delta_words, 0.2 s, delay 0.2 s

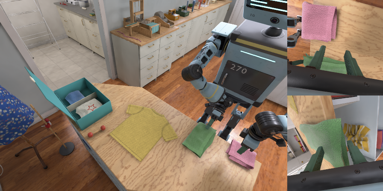R 432 816 527, -54 62 -57, 43 78 45, 57. L 487 669 318, 1 100 0, -70 0 -71, 46. Base. Camera 818, 0 70 71, 100 0 0

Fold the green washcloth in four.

R left 2 up 18 near 2 tipaway 0 L right 0 tipaway 0
